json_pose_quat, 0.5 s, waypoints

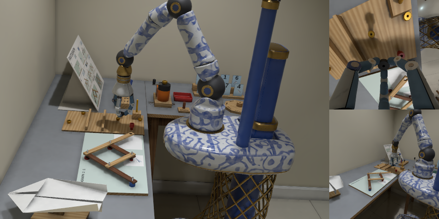R 406 -159 82, 0 0 -100, -65 76 0, 22, tips 0 -19 146, 16 8 146, -17 10 146. Base. Camera 420 1538 862, -11 -91 -40, -99 7 10
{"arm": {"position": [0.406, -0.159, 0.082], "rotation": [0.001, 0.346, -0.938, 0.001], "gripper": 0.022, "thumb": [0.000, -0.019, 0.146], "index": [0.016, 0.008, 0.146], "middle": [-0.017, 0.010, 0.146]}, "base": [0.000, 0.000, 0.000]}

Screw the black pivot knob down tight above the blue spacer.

{"arm": {"position": [0.390, -0.006, 0.085], "rotation": [-0.003, 0.614, -0.789, 0.000], "gripper": 0.007, "thumb": [0.000, -0.009, 0.141], "index": [0.002, 0.001, 0.139], "middle": [-0.005, 0.002, 0.140]}}
